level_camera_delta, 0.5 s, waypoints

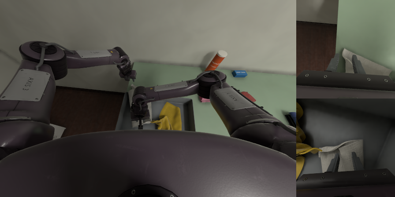R -54 669 186, -7 100 -1, -99 -7 -15, 33. L -138 629 499, 3 97 24, 99 0 -12, 36. Base. Head 0 62. Camera 726, 0 89 47, 100 0 0

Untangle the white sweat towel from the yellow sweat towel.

R505515505500483501500 L504550502488531498500 B500500500
